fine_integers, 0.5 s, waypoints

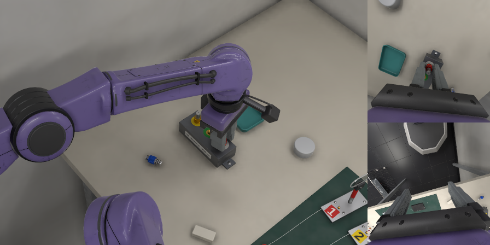R 357 -34 198, 0 0 -100, 0 100 0, 94. L 702 203 52, 5 -1 -100, -93 -36 -5, 22. Camera 220 -324 1021, 36 49 -79, 84 -55 4
35717,-3408,19770,7,-31409,-1,9400,70164,20328,5163,-25665,17673,-702,2184

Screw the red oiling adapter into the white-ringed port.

35721,-3393,19767,4,-31418,-2,9400,70155,20267,5216,-27880,14095,-765,2184
